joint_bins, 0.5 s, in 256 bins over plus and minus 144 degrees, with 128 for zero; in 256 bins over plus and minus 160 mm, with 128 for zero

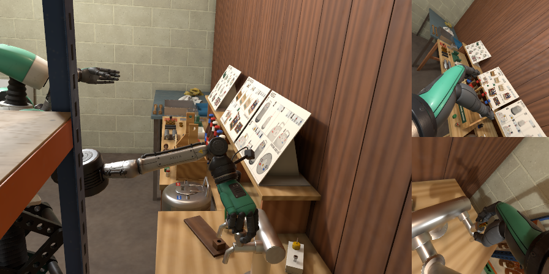R joints 89 86 -67 61 49 -87 66, 382 -785 1012, 1 0 -100, -8 -100 0, 23, tips 14 27 124, 23 65 125, 6 64 125, -9 40 60, -21 39 54. L joints 63 49 -17 144 32 -87 134, 474 147 1278, 72 -69 -8, -69 -72 2, 96, tips 15 12 123, 21 -106 124, 4 -106 125, -13 -107 122, -28 -104 102. Torso joints 222. Base. Camera -159 -1253 1494, 62 72 -31, 77 -64 6

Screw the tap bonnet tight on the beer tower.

135 119 122 116 123 121 139 70 126 114 131 129 135 129 128 136 130 128 128 129 127 128 128 128 128 128 128 128 128 128 255 128 128 128 128 128 128 128 128 128 128 128 128 128 128 128 129 128 128 128
